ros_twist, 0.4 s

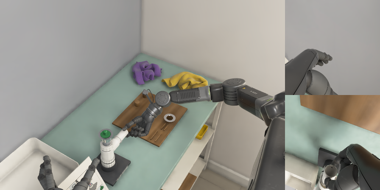R 599 -183 108, 47 88 0, 0 0 -100, 15, tips 14 26 124, 15 68 125, 7 45 63, -10 43 56, -22 41 51. L 484 279 521, 42 -89 17, -90 -43 -1, 96, tips 15 12 123, 21 -106 124, 4 -106 125, -13 -107 122, -28 -104 102. Base. Camera 139 614 1142, 32 -68 -66, -90 -44 2

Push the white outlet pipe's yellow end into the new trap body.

right_twist: {linear: {x: 0.000, y: 0.000, z: 0.000}, angular: {x: 0.00, y: 0.00, z: 0.00}}
right_gripper: {position: 0.019}
right_thumb: {thumb_x: -0.002, thumb_y: -0.023, thumb_z: 0.003}
right_index: {index_x: -0.002, index_y: 0.020, index_z: 0.003}
right_middle: {middle_x: 0.000, middle_y: 0.000, middle_z: 0.000}
right_ring: {ring_x: 0.000, ring_y: 0.000, ring_z: 0.000}
right_little: {little_x: 0.000, little_y: 0.000, little_z: 0.000}
left_twist: {linear: {x: 0.000, y: 0.000, z: 0.000}, angular: {x: 0.00, y: 0.00, z: 0.00}}
left_gripper: {position: 0.096}
left_thumb: {thumb_x: 0.000, thumb_y: 0.000, thumb_z: 0.000}
left_index: {index_x: 0.000, index_y: 0.000, index_z: 0.000}
left_middle: {middle_x: 0.000, middle_y: 0.000, middle_z: 0.000}
left_ring: {ring_x: 0.000, ring_y: 0.000, ring_z: 0.000}
left_little: {little_x: 0.000, little_y: 0.000, little_z: 0.000}
cmd_vel: {linear: {x: 0.000, y: 0.000}, angular: {z: 0.000}}
